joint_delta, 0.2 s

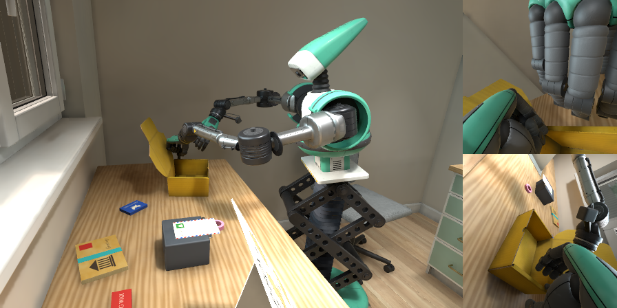R joints 95 63 -88 114 95 -42 -46, 522 -119 130, 42 4 -91, 7 99 7, 47, tips 15 16 124, 21 77 125, 4 78 126, -12 78 122, -27 80 110. L joints 86 23 -83 78 75 -36 3, 625 -72 91, 16 -21 -96, -58 77 -26, 0, tips 21 -44 81, 17 -46 124, 6 -43 74, -10 -40 66, -22 -39 60. Torso joints 197. Base. Camera 413 1108 495, -1 -95 -31, -100 0 5

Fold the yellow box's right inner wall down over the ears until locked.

R500495500494501499499499t500500500i500500500m500500500r500500500l500500500 L493495494485508497484500t500499499i502510496m500500500r500500500l500500501 B500500500
